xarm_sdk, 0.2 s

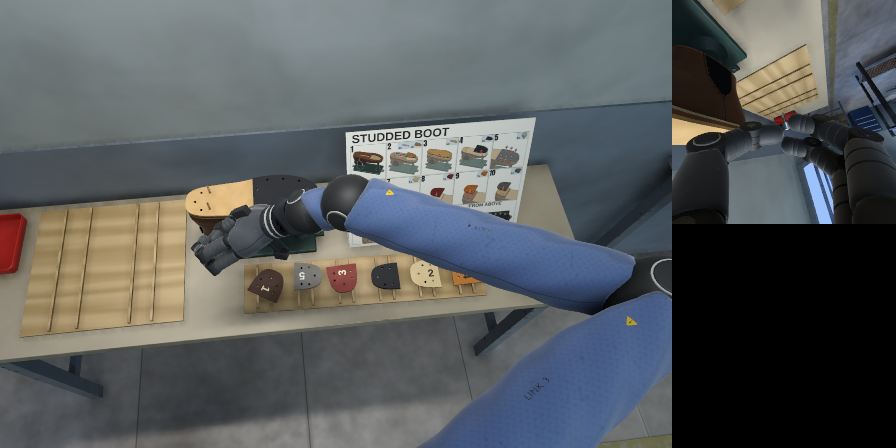R 637 -134 1001, 15 76 -63, -86 41 29, 1, tips 0 -12 159, 15 14 161, -15 8 159. Base. Camera 197 -320 1898, 45 -7 -89, -12 -99 2
arm.set_servo_cartesian([637.3, -133.8, 1000.6, 155.4, 46.1, -133.7])
arm.set_gripper_position(4)
arm.move_thumb(0.0, -12.4, 158.6)
arm.move_index(15.2, 13.8, 160.9)
arm.move_middle(-15.2, 7.9, 159.2)
base.move(0.0, 0.0, 0.0)

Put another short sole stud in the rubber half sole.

arm.set_servo_cartesian([665.8, -177.3, 1014.4, 154.9, 47.2, -135.0])
arm.set_gripper_position(0)
arm.move_thumb(0.0, -10.4, 156.9)
arm.move_index(15.2, 9.7, 159.0)
arm.move_middle(-15.2, 7.8, 159.2)
